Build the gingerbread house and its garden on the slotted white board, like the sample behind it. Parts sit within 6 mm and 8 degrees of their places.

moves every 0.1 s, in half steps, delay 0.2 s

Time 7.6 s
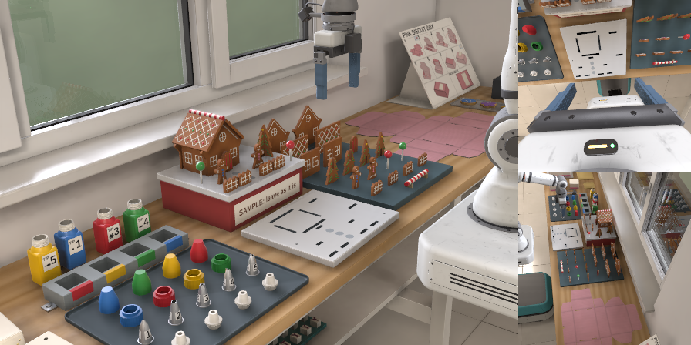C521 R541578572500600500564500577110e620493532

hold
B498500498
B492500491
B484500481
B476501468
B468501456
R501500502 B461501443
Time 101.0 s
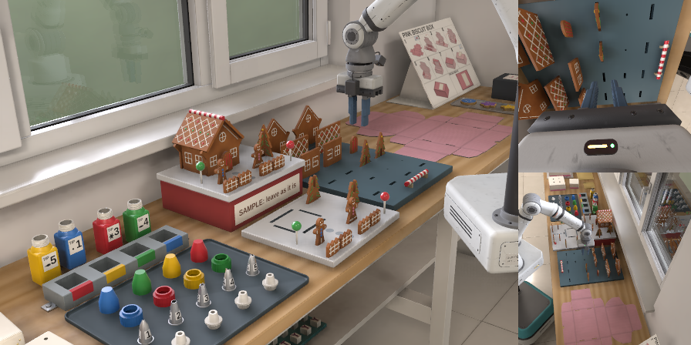C521 R566621650500600499577499436024e619507599

R513540520
R507528508
R501514502
hold
hold
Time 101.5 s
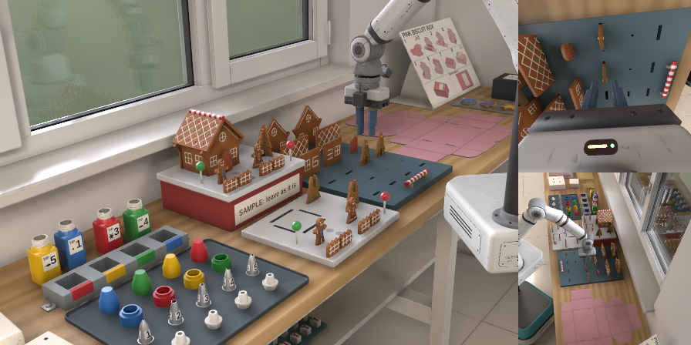C521 R570630655500600499577499436024e618511605

R499510498501502502500
R500520496
R500526496
R499524498
R500518500
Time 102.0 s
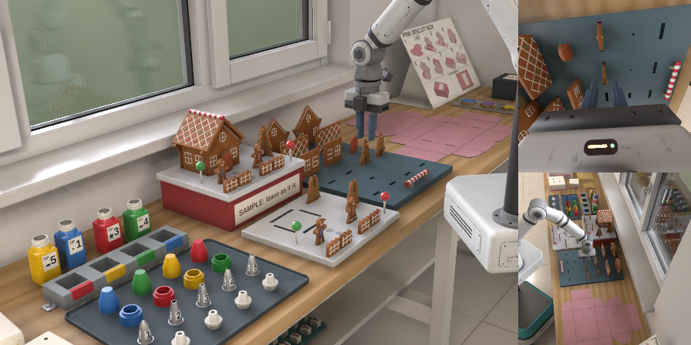C521 R570633655500600500576500435024e616512605

R500510500
R500504500
hold
hold
hold
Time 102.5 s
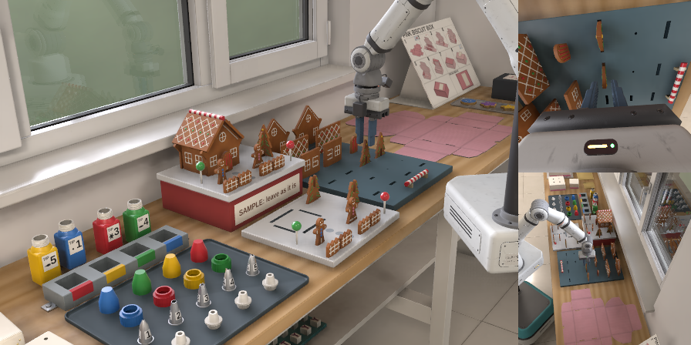C521 R570636655500600500576500435024e615513607

R500498500500500500482
hold
hold
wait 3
R500496500
R500490500500500500497
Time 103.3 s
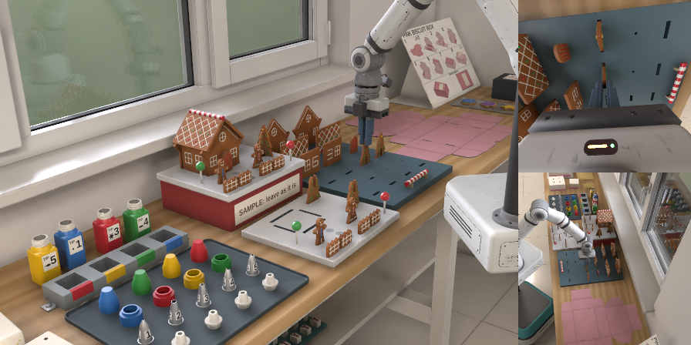C521 R570636655500600500576500435007e615513607

R500482500
R502474499
R503462489500492500500
R508444473500480500506
R512440455500468500500
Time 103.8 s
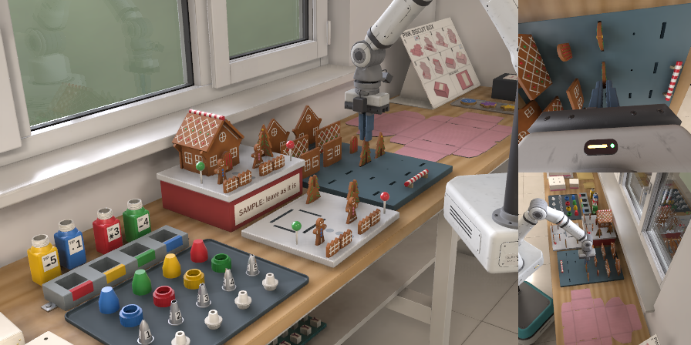C521 R570631654500600500577500436006e618511604

R516450443500462500500
R516468438499462498500
R515478437499460498500
R512482439499460498500
R506484440500460500500
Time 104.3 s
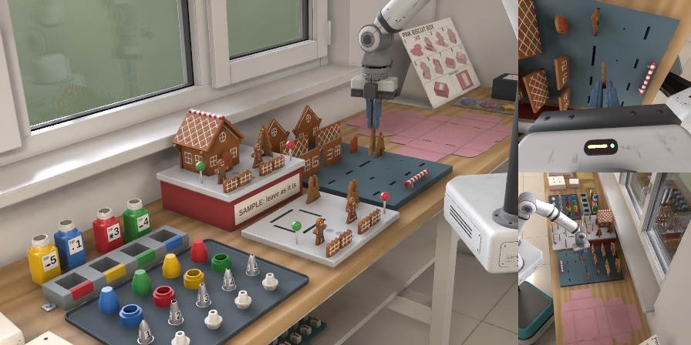C521 R573620640500600500593500463006e625502592

R498484442498460501500
R493486442498460501500
R490488444499462498500
R486488446500462500500
R482490446500460500500
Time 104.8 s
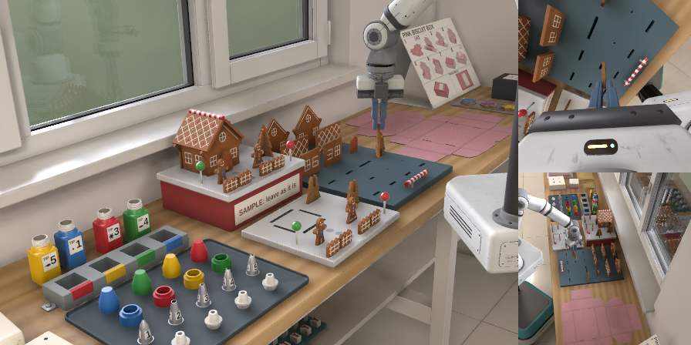C521 R573616626500600500600500498006e630499583

R480490447498460501500
R476490449497460499500
R475490450499460498500
R474490448500460500500
R471490447500462500500
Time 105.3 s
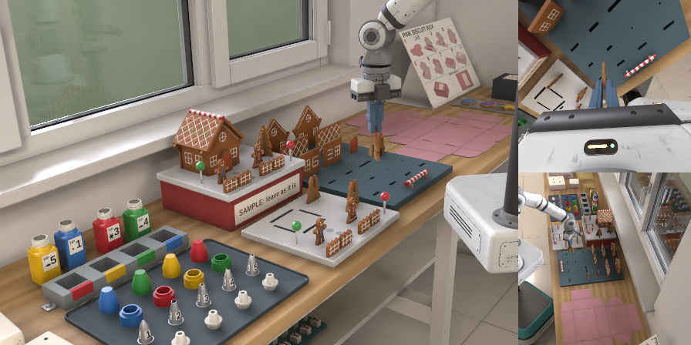C521 R567614612501600499594500533006e630498578

R470490446498462501500
R466492443498460501500
R467492440498460501500
R463494438500462500500
R465500441500466500500
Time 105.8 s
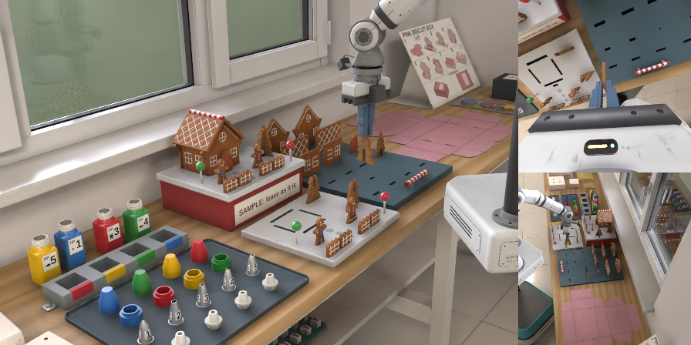C521 R559612598500600499577500563006e628497573

R467508445500472500500
R477514458498482501500
R486520475498492501500
R495518491
R499510498500500500500
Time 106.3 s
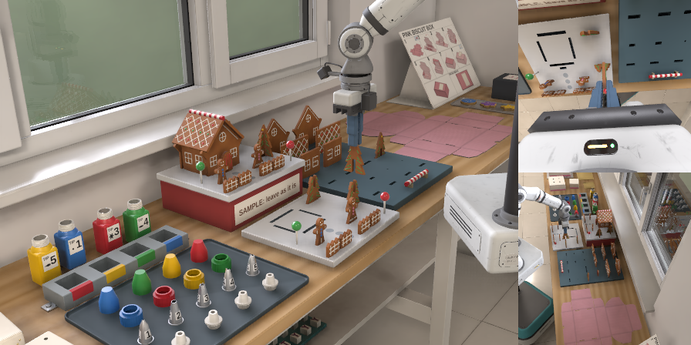C521 R552614587500600499563500578006e623499570

hold
hold
hold
R499504498
R499510498
R501516497
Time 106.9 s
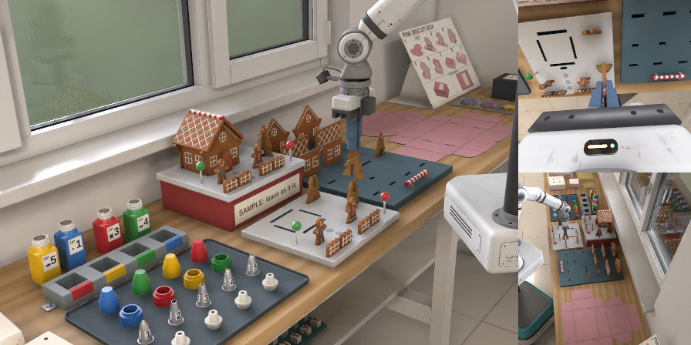C521 R552615586500600499563500578006e622499570

R500518500
R500524500
R500532500
R500536500
R500532500
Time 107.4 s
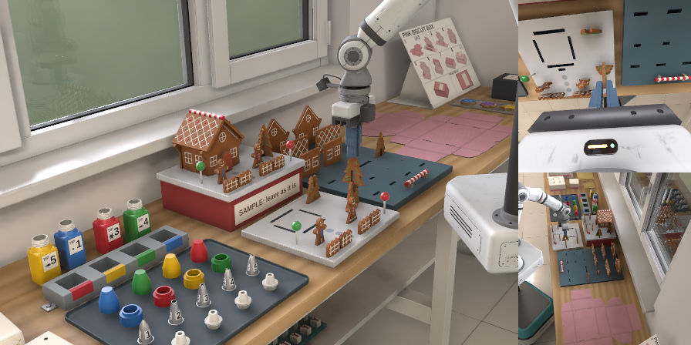C521 R552621586501600499563500578006e619501571

R500532500
R502534499
R502534499
R500532500
R500524500
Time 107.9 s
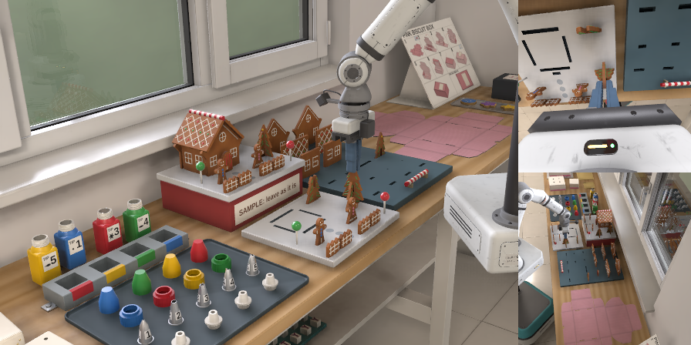C521 R552630586501600499563500578006e613503572

R500514500
R500506500
hold
hold
hold
R500502500500500500518
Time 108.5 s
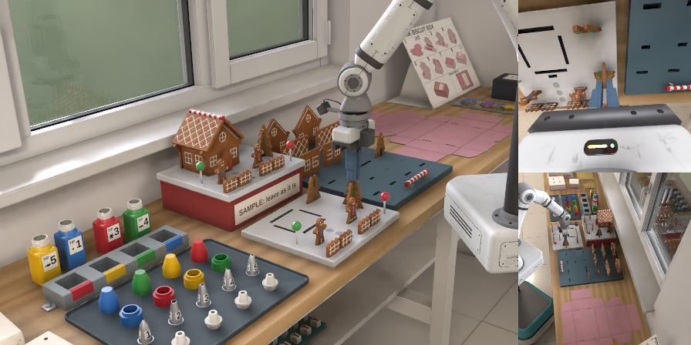C521 R552633586501600499563500578006e611505573

hold
hold
R500500500
hold
hold
R500488500
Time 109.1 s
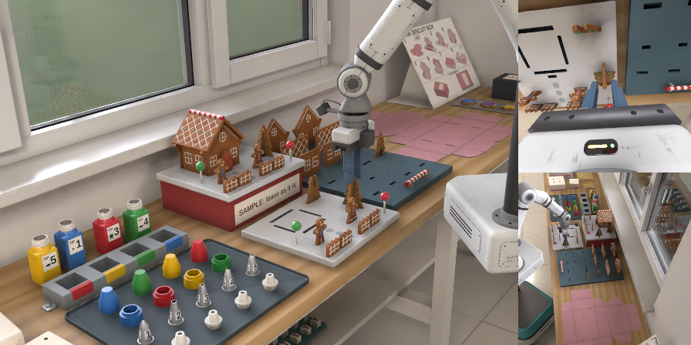C521 R552634586501600499563500578024e610505573

R500470500
R502446508500506500500
R508424523500518500500
R514418542500530500500
R523430563500536500500
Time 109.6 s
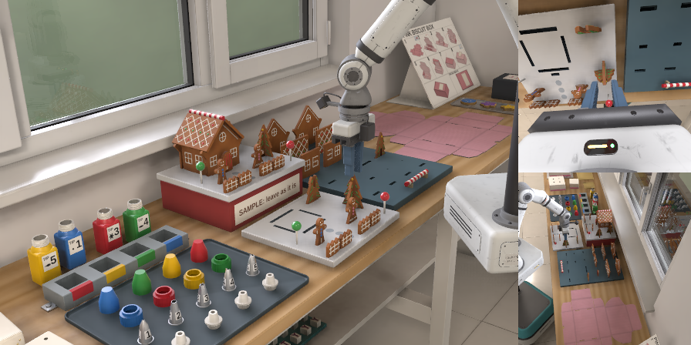C521 R552626587500600499565500576024e617501572

R525452575500538500500
R527470579500540500500
R527482579502540499500
R526490577502540499500
R525496575502540499500
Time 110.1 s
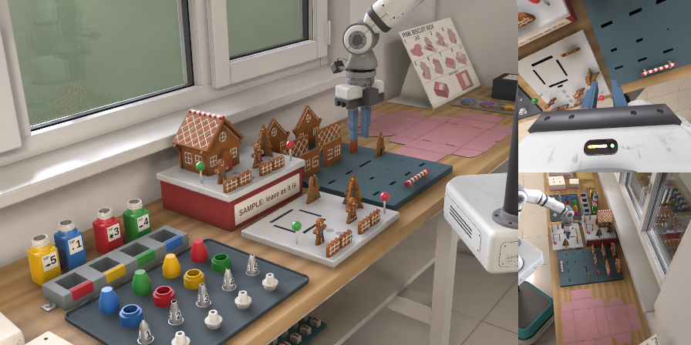C521 R559612603500600499586501551024e627498576

R526500572500540500500
R525502571500540500500
R525504571500540500500
R525506571502540499500
R524508569502540499500
